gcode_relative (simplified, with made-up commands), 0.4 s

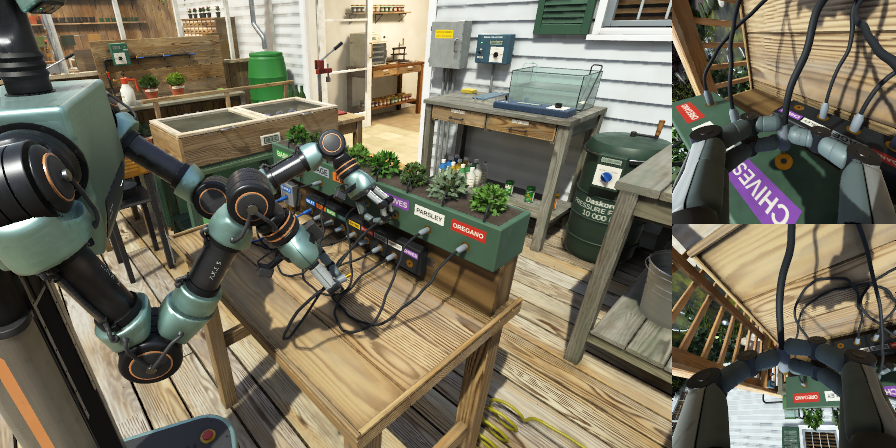R 480 -229 202, 56 -1 -83, 1 100 -1, 5, tips 0 -12 130, 12 8 131, -12 12 132. L 692 5 171, 38 -54 -75, -24 73 -64, 5, tips 0 12 130, 12 -9 130, -12 -11 131. Base. Camera 296 -778 629, 29 84 -47, 94 -34 -3

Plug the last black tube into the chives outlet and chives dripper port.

T1 G91 G1 X0.0 Y0.0 Z0.0 A0.0 B0.0 C0.0 S0.0
T2 G91 G1 X0.0 Y0.0 Z0.0 A0.0 B0.0 C0.0 S0.0
T2 M100 (thumb) 0.0 5.9 7.0
T2 M100 (index) 0.0 -5.0 5.0
T2 M100 (middle) 0.0 -5.0 5.0
